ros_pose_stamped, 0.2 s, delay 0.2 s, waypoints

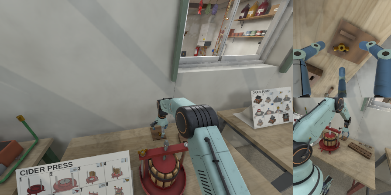R 601 -19 60, 1 -1 -100, 100 -7 1, 86, tips 0 -52 147, 44 25 146, -44 25 146. Base. Camera 65 193 693, 85 -16 -50, -18 -98 0
pose: {position: {x: 0.6014, y: -0.0186, z: 0.0600}, orientation: {x: 0.733, y: 0.680, z: 0.001, w: 0.006}}
gripper: {position: 0.0860}
thumb: {thumb_x: 0.0000, thumb_y: -0.0515, thumb_z: 0.1471}
index: {index_x: 0.0444, index_y: 0.0253, index_z: 0.1462}
middle: {middle_x: -0.0436, middle_y: 0.0251, middle_z: 0.1461}
base: {forward: 0.0000, left: 0.0000, turn_left: 0.000}

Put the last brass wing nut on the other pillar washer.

pose: {position: {x: 0.6015, y: -0.0187, z: 0.0605}, orientation: {x: 0.737, y: 0.676, z: 0.004, w: 0.004}}
gripper: {position: 0.0887}
thumb: {thumb_x: 0.0000, thumb_y: -0.0518, thumb_z: 0.1463}
index: {index_x: 0.0455, index_y: 0.0266, index_z: 0.1458}
middle: {middle_x: -0.0445, middle_y: 0.0255, middle_z: 0.1457}
base: {forward: 0.0002, left: -0.0006, turn_left: 0.000}
